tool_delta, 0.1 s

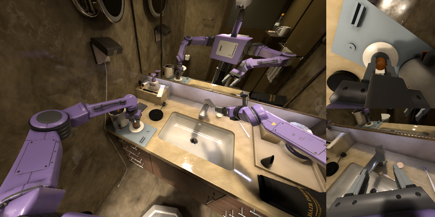R 358 444 476, -9 57 81, 99 0 11, 65. L -193 606 491, 0 100 0, -99 0 13, 26. Base. Head 7 43. Camera 1473, 0 68 73, 100 0 0

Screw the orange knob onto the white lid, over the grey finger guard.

R500500501 L500500502500500500474 B500500500 E499500
